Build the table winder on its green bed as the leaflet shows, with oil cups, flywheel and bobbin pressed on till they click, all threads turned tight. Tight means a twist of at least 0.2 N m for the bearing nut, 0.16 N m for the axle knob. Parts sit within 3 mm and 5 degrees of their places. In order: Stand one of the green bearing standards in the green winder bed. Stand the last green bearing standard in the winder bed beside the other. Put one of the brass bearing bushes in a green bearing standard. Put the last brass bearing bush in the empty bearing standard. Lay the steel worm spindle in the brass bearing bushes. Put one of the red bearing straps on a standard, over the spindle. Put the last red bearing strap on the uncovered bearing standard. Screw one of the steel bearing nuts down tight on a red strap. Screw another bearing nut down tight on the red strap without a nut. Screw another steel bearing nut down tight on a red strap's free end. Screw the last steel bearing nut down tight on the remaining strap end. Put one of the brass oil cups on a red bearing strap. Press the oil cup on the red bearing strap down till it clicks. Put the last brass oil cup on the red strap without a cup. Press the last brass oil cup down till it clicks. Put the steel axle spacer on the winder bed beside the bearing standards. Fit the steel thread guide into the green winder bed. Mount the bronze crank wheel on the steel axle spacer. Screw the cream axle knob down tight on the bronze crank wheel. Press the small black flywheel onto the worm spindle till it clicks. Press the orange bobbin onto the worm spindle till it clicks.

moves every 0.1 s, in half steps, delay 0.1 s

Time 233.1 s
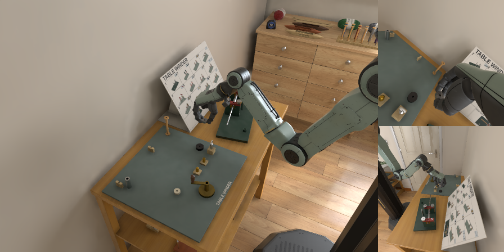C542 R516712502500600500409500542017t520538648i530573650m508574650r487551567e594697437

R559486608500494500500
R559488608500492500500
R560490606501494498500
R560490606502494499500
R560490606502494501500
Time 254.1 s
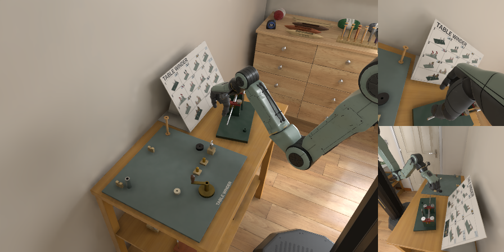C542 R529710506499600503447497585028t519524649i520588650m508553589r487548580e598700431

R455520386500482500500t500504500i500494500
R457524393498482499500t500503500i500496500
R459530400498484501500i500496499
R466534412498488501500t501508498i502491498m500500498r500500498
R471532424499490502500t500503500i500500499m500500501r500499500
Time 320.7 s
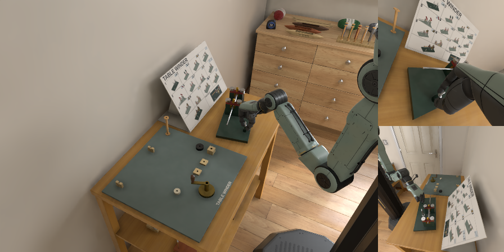C542 R561733507498600503455497589004t519539649i522572650m508552577r486550569e619706410

R500470500m500500504r500498507
R500460500i499503500m500500508r500499507
R500456500r500499505
R500460500m500500506
R500474500r500500502
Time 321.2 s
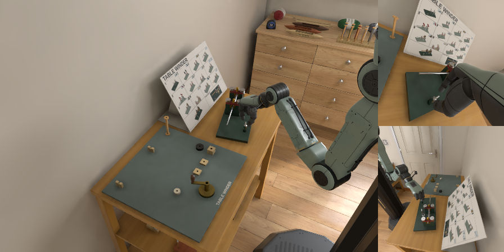C542 R561724507498600503455496589013t519534649i521579650m508552586r486548578e617706413

hold
hold
R500502500500498500500
R500510500500490500500
R500520500500480500500
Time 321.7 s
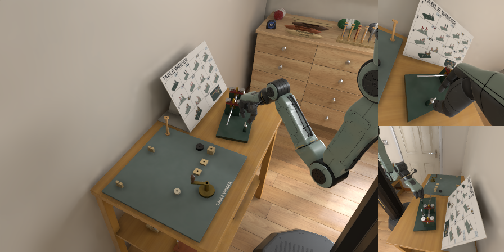C542 R561721507498600503453497588013t519533649i521579650m508552589r486548579e616706414

R498526499499474502500
R500530500499470502500
R500534500500478500500
R500534500500488500500
R501528498
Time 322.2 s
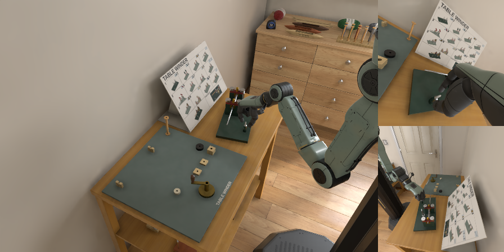C542 R561728507498600502436497577013t519533649i521579650m508552589r486548579e618706414

R501520498
R501512498
hold
hold
hold
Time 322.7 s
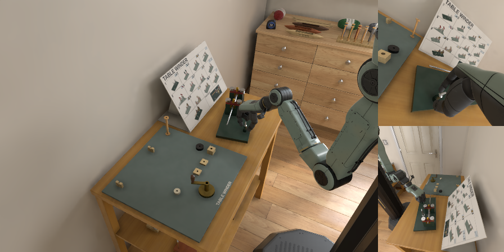C542 R561733507497600502434497575013t519533649i521579650m508552589r486548579e618706412

Rt500503500i500496500
Rt500505500i500495500
Ri501494500
Rt500504500i501494500
Rt500504500i501494500
Rt500504500i501494500
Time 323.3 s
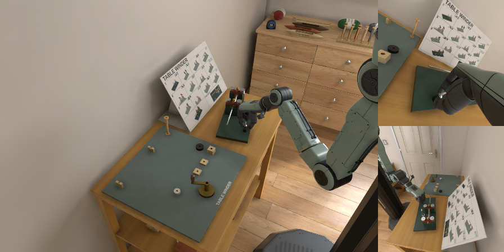C542 R561733507497600502434497575004t520539649i521572650m508552589r486548579e618706412

Rt500502500i500499500
Rt500503499i500496498
Rt501507498i501492497m500500497r500500497
Rt501510497i502489496m500500496r500500496
Rm500500496
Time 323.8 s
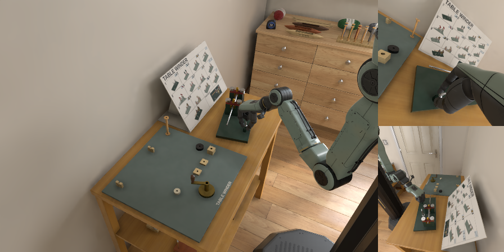C542 R561733507497600502434497575001t520541649i522569650m508552587r486549578e618706412

Rm500500496r500500497
R500500500500502500500t501510497m500500496r500500497
R500500500500510500500i501490497m500500496r500500497
R500498500500514500500m500500496r500501497
R500498500500516500500
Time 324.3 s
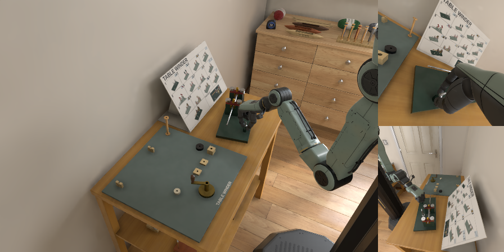C542 R561733507497600502439497579000t520541648i522569650m508552580r486549572e618706411

R500500500500516500500m500500497r500501497
R500500500500516500500
R500500500500516500500m500501498r500501497
R500500500502516501500
R500500500502512501500
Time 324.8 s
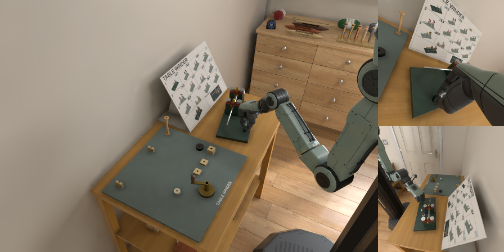C542 R561733507497600503452496588001t520541648i522569650m508553577r486551568e619706410

hold
hold
hold
Rt501505499i501495499
R500498500t500501500i500501500
Rt500499500
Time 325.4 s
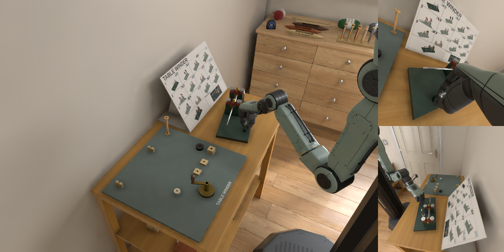C542 R561733507497600503454496589002t520541649i522570650m508553577r486551568e619706409

R500498500
Rt500499500i500501500
R500496500t500499500
R500488500t500495500i499505500m500500501r500500501
R500478500t500493500i499508500m500499506r500498506
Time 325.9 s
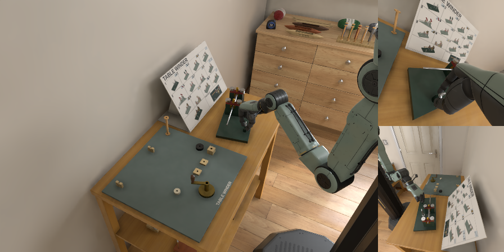C542 R561732507497600503454496589005t519539649i522572650m508553577r486551568e619706410

R500466500t500495500m500499505r500499506
R501458498499500498500t500498500m500497506r500499507
R500458500m499500506r500499506
R500464500m499501506r500499505
R500480500m500502504
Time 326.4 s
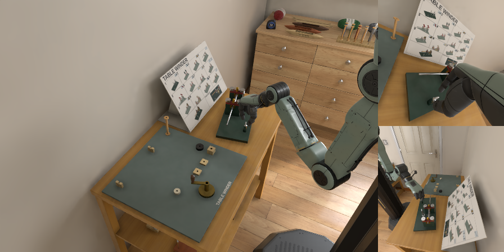C542 R561722507498600503454496589013t519533649i521579650m508551586r487548578e616706414

hold
Rm500500502
hold
hold
R500494500e501494498
R500482500e501482498
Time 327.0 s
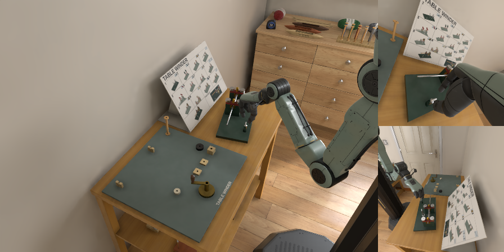C542 R561720507498600503454497589014t519533649i521580650m508552590r486548579e616705415

R500470500e501470498
R500460500e500462500
R500450500e499458504
R500448500e499458504
R500456500e500458500
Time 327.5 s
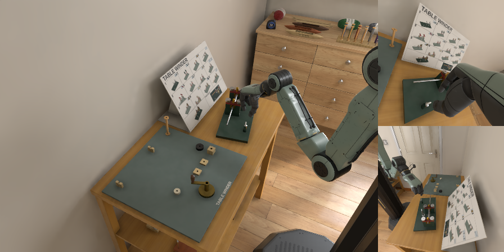C542 R561708507498600503454496589014t519533649i521580650m508552590r486548579e616695415

R500458500e500458500
R501458498e500458500
R501460498e501460498
R500462500e501460498
R500460500e500460500
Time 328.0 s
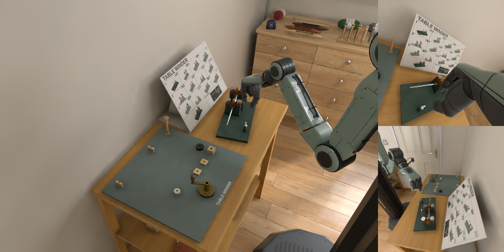C542 R561696507498600503454497589014t519533649i521580650m508552590r486548579e616683415

R500460500e500460500
R500460500e500460500
R500462500e501460498
R500460500e501460498
R500460500e501460498
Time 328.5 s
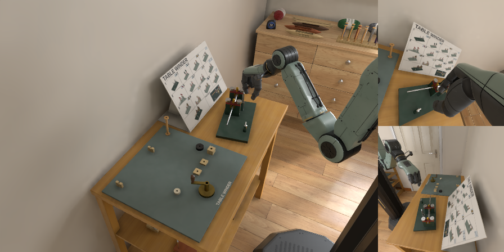C542 R561686507498600503454497589014t519533649i521580650m508552590r486548579e616674415

R500466500e503460497
R500478500e504466493
hold
hold
hold
